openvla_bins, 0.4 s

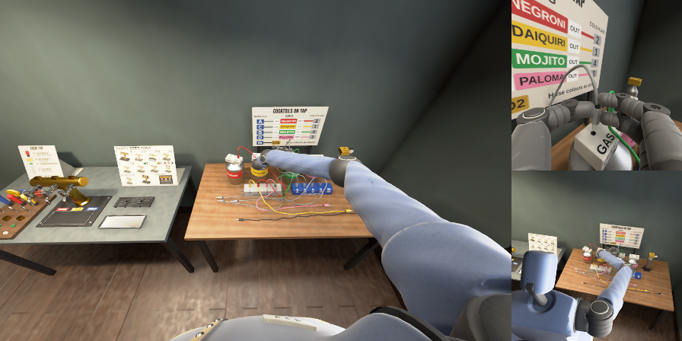R 232 -133 1148, 82 -35 45, 57 52 -63, 5, tips 0 -15 157, 15 10 161, -15 15 159. Base. Camera 971, 0 -72 -70

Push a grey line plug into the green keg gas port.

128 135 134 127 130 128 0 128 128 128 128 128 128 128 128 128 128 128 128
